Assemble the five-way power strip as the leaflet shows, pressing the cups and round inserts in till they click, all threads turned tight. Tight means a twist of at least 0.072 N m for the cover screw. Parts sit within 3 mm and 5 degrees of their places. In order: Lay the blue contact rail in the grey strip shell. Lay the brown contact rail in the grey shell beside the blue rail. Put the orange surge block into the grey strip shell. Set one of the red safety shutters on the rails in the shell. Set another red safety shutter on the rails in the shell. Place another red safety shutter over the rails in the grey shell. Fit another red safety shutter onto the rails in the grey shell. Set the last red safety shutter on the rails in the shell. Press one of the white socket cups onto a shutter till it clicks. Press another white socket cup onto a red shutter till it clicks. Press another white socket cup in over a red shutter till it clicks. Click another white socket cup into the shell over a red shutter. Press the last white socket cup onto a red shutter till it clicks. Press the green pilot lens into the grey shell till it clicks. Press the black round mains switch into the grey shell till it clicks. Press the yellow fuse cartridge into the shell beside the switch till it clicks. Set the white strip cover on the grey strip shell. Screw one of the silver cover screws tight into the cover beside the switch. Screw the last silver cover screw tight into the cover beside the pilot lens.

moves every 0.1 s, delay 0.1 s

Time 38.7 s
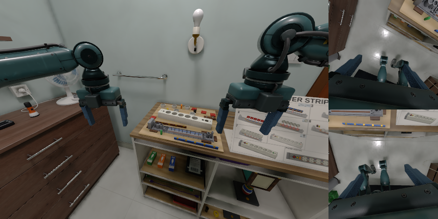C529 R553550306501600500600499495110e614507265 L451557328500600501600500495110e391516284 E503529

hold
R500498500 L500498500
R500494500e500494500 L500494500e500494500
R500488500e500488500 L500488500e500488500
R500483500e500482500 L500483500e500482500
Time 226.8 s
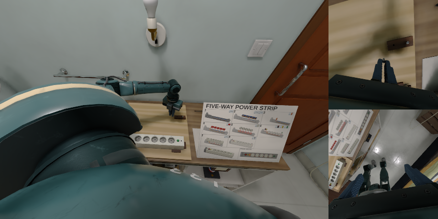C545 R594543248500600499568499427110e609501176 L510632369500600501587500451008e440563343 E547545

L452491472499505500500
L452492472499504500500
L451493472500504500500
L451494472500505500500
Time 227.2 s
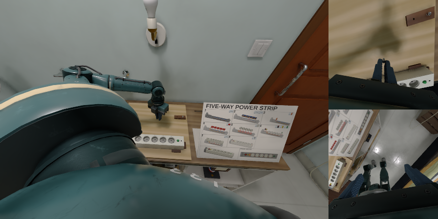C545 R594543248500600499568499427110e609501176 L489627358501600501583500445007e421548337 E547545

L452495472499505500500
L451496472499504501500e478454474
L451497472500504501500
L452498472500504500500
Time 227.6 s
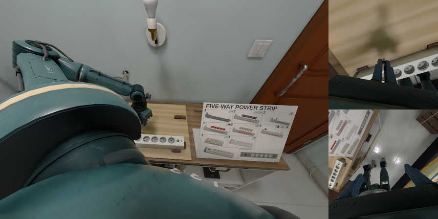C545 R594543248500600499568499427110e609501176 L468625346500600501580500439007e409527327 E547545

L451500472499505500500
L454502474499504500500
L459505477500504500500
L472510484
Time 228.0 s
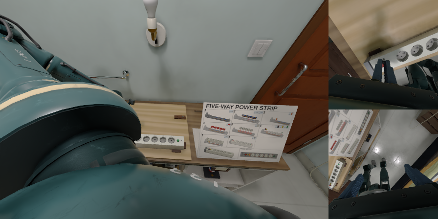C545 R594543248500600499568499427110e609501177 L448625334501600500576500434007e406510316 E547545

L484513491
L493510497
hold
hold
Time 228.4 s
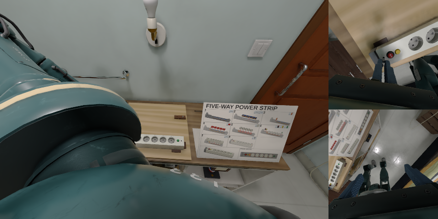C545 R594543248500600499568499427110e609501176 L439630329501600501574500433007e406508315 E547545

L500500500500501500500
hold
hold
hold
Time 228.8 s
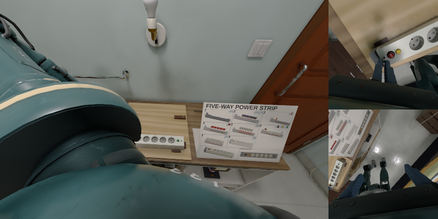C545 R594543248500600499568499427110e609501176 L439630329501600501573500432007e406508315 E547545

L501501499
L501502499
L500504500
L499505500
L500505500
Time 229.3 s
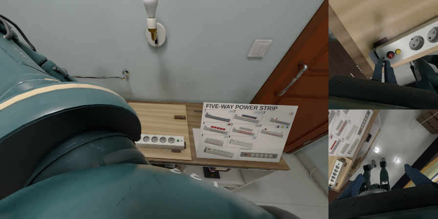C545 R594543248500600499568499427110e609501176 L439631329501600501574500432007e406509316 E547545

L500506500
L500506500
L500500500
hold
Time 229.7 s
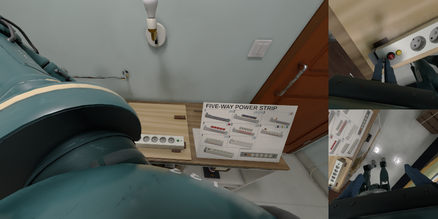C545 R594543249500600500568500427110e609501177 L439632329501600501573500432007e406511317 E547545

hold
hold
hold
hold
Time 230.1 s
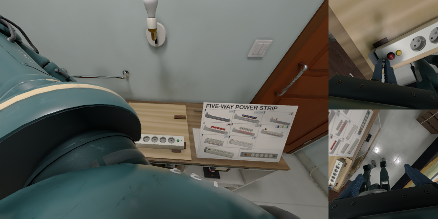C545 R594543248500600499568499427110e609501176 L439632329501600501573500432007e406511316 E547545

L500497500
L500494500
L500495500
hold
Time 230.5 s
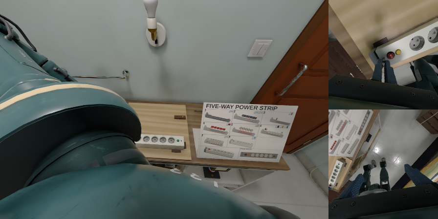C545 R594543248500600499568499427110e609501176 L439630329501600501574500432007e406509316 E547545

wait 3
L499501500
L499503500
L500505500
L500506501
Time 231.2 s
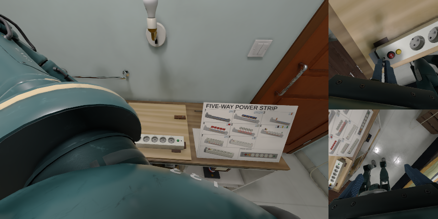C545 R594543248500600499568499427110e609501176 L439631329501600501573500432007e406509316 E547545

L500500500
hold
hold
hold
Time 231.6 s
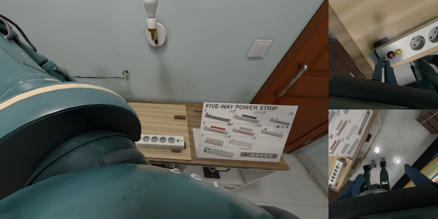C545 R594543248500600499568499427110e609501176 L439631329501600501573500432007e406509316 E547545

hold
hold
L501499501
L501498501
hold
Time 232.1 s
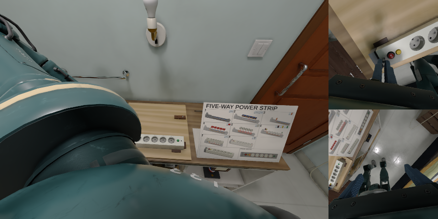C545 R594543248500600499568499427110e609501176 L439631329501600501573500432007e406509316 E547545

hold
L500500500
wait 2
L500501500
L500502500
L500503500
L500503500
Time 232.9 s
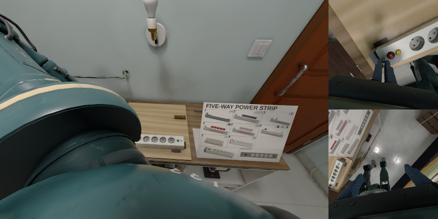C545 R594543248500600499568499427110e609501176 L439631329501600501573500432007e406509316 E547545

L500503500
L500503500
L500503500
L500503500
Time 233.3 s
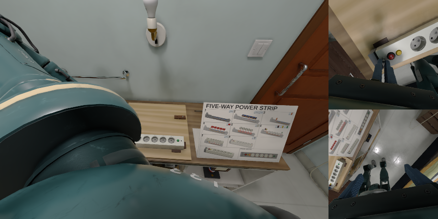C545 R594543248500600499568499427110e609501176 L439632329501600501573500432007e406510316 E547545

hold
hold
hold
hold
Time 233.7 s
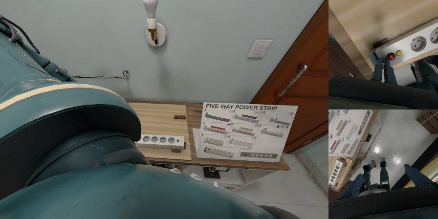C545 R594543248500600499568499427110e609501176 L439633329501600501573500432007e406511317 E547545

L500500500
L500501500
L500503501
L500503501
L499503500
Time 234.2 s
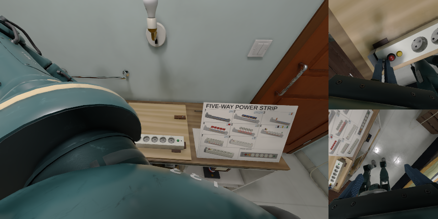C545 R594543248500600499568499427110e609501176 L440634329501600500573500432008e406512317 E547545

L499503500
L499504500
L499505500499499501500
L499504500
L499504500499500500500
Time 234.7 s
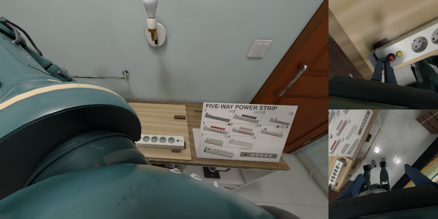C545 R594543249500600499568499427110e609501177 L439634330501600501574500432007e406512318 E547545

L500503500
L500503500500500500500
L500500500
hold
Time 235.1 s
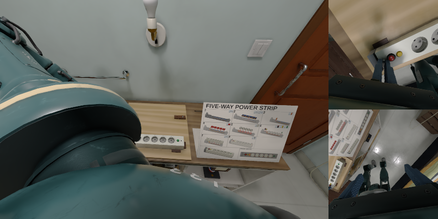C545 R594543249500600499568499427110e609501177 L439634329501600500574500432007e406512318 E547545

hold
hold
hold
L500500501500504500500
L499500501500525500500
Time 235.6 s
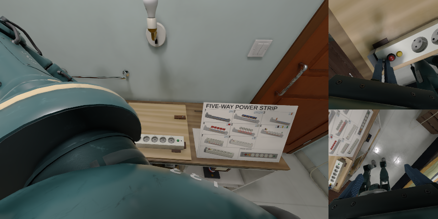C545 R594543248500600499568499427110e609501176 L440634329501600500574500432007e406512317 E547545

L498500502500547500500
L498500503500558500500
L499500503500560500500
L500500503500561500500e512495510
